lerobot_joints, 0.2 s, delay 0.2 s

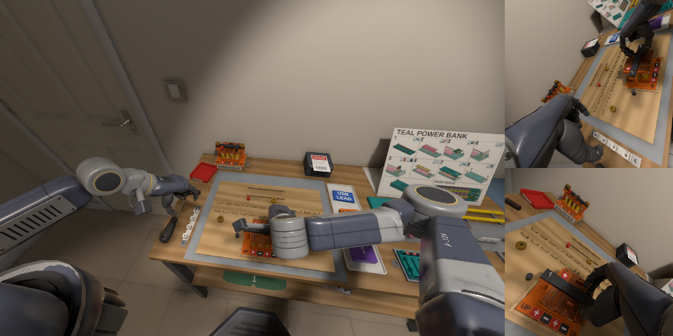R joints 20 77 -100 122 37 -96 102, 378 -22 943, 0 1 -100, 100 0 0, 31, tips 15 24 125, 24 71 126, 6 69 126, -9 40 59, -22 40 54. L joints 91 89 -90 120 95 -54 -11, 392 266 1005, 0 0 -100, -79 61 0, 40, tips 15 -9 124, 15 -85 125, 6 -44 74, -10 -40 66, -21 -39 59. Torso joints 598. Base. Camera 115 12 1463, 72 9 -69, 13 -99 0
{"right_j1.pos": 19.7, "right_j2.pos": 76.9, "right_j3.pos": -100.2, "right_j4.pos": 121.5, "right_j5.pos": 37.0, "right_j6.pos": -96.4, "right_j7.pos": 101.8, "right_grip.pos": 33, "right_thumb_x.pos": 14.7, "right_thumb_y.pos": 23.5, "right_thumb_z.pos": 124.5, "right_index_x.pos": 24.0, "right_index_y.pos": 70.5, "right_index_z.pos": 125.7, "right_middle_x.pos": 6.3, "right_middle_y.pos": 69.1, "right_middle_z.pos": 125.6, "right_ring_x.pos": -9.4, "right_ring_y.pos": 40.5, "right_ring_z.pos": 58.6, "right_little_x.pos": -22.0, "right_little_y.pos": 40.2, "right_little_z.pos": 53.5, "left_j1.pos": 90.7, "left_j2.pos": 88.6, "left_j3.pos": -90.5, "left_j4.pos": 119.7, "left_j5.pos": 95.0, "left_j6.pos": -53.6, "left_j7.pos": -10.8, "left_grip.pos": 42, "left_thumb_x.pos": 15.0, "left_thumb_y.pos": -9.1, "left_thumb_z.pos": 124.3, "left_index_x.pos": 15.0, "left_index_y.pos": -84.8, "left_index_z.pos": 125.0, "left_middle_x.pos": 6.4, "left_middle_y.pos": -43.7, "left_middle_z.pos": 74.0, "left_ring_x.pos": -9.9, "left_ring_y.pos": -39.9, "left_ring_z.pos": 66.0, "left_little_x.pos": -21.1, "left_little_y.pos": -39.1, "left_little_z.pos": 59.4, "t1.pos": 597.7, "forward.pos": 0.0, "left.pos": 0.0, "turn_left.pos": 0.0}

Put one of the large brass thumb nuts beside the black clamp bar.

{"right_j1.pos": 22.4, "right_j2.pos": 81.9, "right_j3.pos": -93.5, "right_j4.pos": 122.7, "right_j5.pos": 44.1, "right_j6.pos": -94.0, "right_j7.pos": 93.4, "right_grip.pos": 34, "right_thumb_x.pos": 14.8, "right_thumb_y.pos": 23.1, "right_thumb_z.pos": 124.5, "right_index_x.pos": 23.9, "right_index_y.pos": 70.0, "right_index_z.pos": 125.7, "right_middle_x.pos": 6.3, "right_middle_y.pos": 70.2, "right_middle_z.pos": 125.6, "right_ring_x.pos": -9.5, "right_ring_y.pos": 40.4, "right_ring_z.pos": 63.0, "right_little_x.pos": -21.3, "right_little_y.pos": 39.1, "right_little_z.pos": 58.8, "left_j1.pos": 90.6, "left_j2.pos": 88.8, "left_j3.pos": -90.2, "left_j4.pos": 119.7, "left_j5.pos": 95.3, "left_j6.pos": -53.8, "left_j7.pos": -10.7, "left_grip.pos": 41, "left_thumb_x.pos": 15.0, "left_thumb_y.pos": -9.2, "left_thumb_z.pos": 124.3, "left_index_x.pos": 15.0, "left_index_y.pos": -84.6, "left_index_z.pos": 125.0, "left_middle_x.pos": 6.4, "left_middle_y.pos": -43.7, "left_middle_z.pos": 73.7, "left_ring_x.pos": -10.0, "left_ring_y.pos": -40.0, "left_ring_z.pos": 66.1, "left_little_x.pos": -21.0, "left_little_y.pos": -39.1, "left_little_z.pos": 58.5, "t1.pos": 596.4, "forward.pos": -0.2, "left.pos": 0.0, "turn_left.pos": 0.0}
